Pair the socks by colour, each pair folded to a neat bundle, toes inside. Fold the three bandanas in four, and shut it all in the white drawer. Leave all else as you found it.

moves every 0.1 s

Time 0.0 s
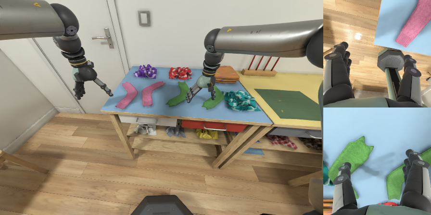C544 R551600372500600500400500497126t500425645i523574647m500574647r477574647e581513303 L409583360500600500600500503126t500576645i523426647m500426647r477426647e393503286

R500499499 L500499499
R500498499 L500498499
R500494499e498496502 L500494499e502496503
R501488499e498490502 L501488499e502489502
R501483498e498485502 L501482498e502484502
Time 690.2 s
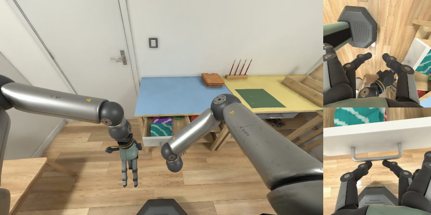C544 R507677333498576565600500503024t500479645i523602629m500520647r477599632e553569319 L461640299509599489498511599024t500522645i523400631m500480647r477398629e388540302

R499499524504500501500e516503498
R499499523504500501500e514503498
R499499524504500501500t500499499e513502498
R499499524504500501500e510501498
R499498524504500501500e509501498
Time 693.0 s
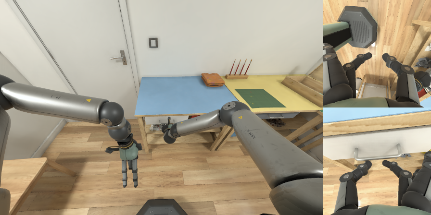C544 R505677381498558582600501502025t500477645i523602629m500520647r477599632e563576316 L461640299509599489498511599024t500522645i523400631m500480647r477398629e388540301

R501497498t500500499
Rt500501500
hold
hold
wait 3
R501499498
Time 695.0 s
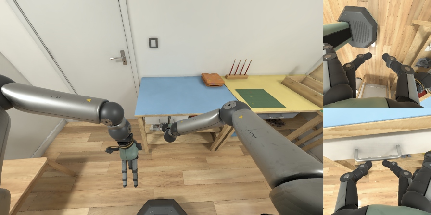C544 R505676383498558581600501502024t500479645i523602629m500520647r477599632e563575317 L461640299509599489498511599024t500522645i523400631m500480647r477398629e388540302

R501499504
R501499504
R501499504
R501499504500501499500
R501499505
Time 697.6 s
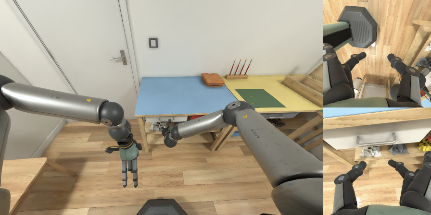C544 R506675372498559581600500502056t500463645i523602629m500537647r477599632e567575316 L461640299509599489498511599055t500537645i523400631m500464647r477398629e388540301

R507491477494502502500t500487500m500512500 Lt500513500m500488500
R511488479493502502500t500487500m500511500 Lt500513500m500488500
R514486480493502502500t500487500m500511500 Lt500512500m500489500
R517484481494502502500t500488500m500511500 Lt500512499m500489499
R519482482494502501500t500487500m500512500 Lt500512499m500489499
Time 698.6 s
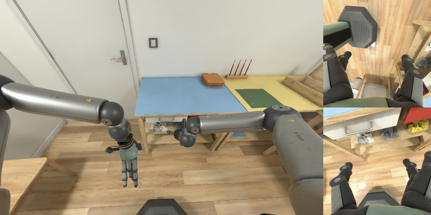C544 R524658351499577564600507494126t500427645i523602629m500572646r477599632e596571306 L461640299509599489498511599126t500572645i523400631m500428646r477398629e388540301

R521482482493503501500
R520484481492504502500
R519485481492504502500
R518486481492505502500e512483493
R518485481491506502500e509474495
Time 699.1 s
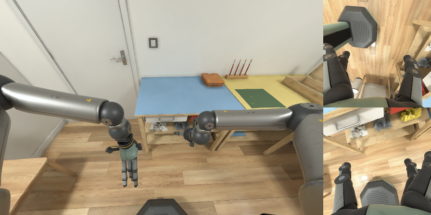C544 R535650340499585552599510486126t500424645i523602629m500574646r477599632e606563301 L461640299509599489498511599126t500576644i523400631m500426647r477398629e388540302

R518486481491506501500e508469497
R518486481491506501500e510474493
R518486481491506502500e513478489
R519487480491506502500e515478485
R519487480491505502500e516483483
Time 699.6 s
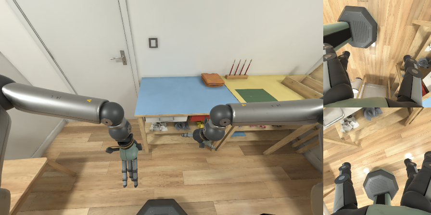C544 R546642329501593537596510473126t500424645i523602629m500574646r477599632e613549295 L461640299509599489498511599126t500576644i523400631m500426647r477398629e388540302

R518486481492505502500e517487481
R519487480492506502500e516483480
R518488481491506502500e514486481
R514489485493505501500e513493484
R510493489495503501500e507497489
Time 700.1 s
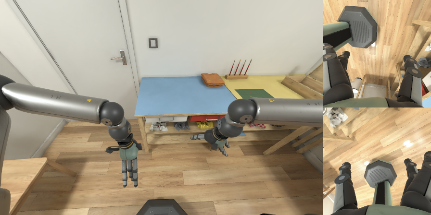C544 R555636320500597523592509462126t500424645i523602629m500574646r477599632e621543285 L461640300509599489498511599126t500576644i523400631m500426647r477398629e388540302

R505496494
hold
hold
hold
hold
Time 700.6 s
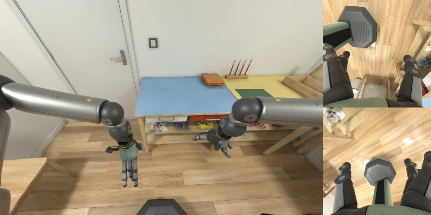C544 R556635318500598521592509461126t500424645i523602629m500574646r477599632e623542283 L461640299509599489498511599126t500576644i523400631m500426647r477398629e388540302

hold
R499499499
hold
hold
hold
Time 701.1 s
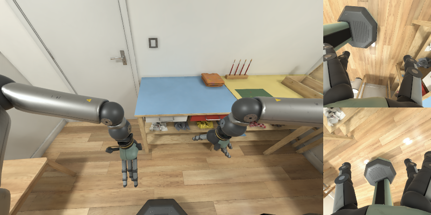C544 R556635318500598521592509461126t500424645i523602629m500574646r477599632e622542283 L461640299509599489498511599126t500576644i523400631m500426647r477398629e388540302

hold
hold
hold
hold
hold
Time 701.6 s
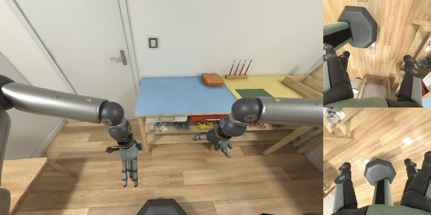C544 R556635318500598521592509461126t500424645i523602629m500574646r477599632e622542283 L461640299509599489498511599126t500576644i523400631m500426647r477398629e388540302

done
